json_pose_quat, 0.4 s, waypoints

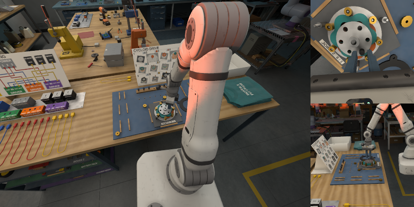R 456 -11 82, 0 0 -100, 93 -37 0, 23. Base. Head -6 52. Camera -2 142 708, 61 -7 -79, -11 -99 0
{"arm": {"position": [0.456, -0.011, 0.082], "rotation": [0.001, 0.828, 0.561, 0.001], "gripper": 0.023}, "base": [0.000, 0.000, 0.000], "head": [-0.112, 0.906]}

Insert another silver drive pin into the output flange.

{"arm": {"position": [0.597, 0.066, 0.091], "rotation": [0.000, 0.896, 0.444, 0.000]}}
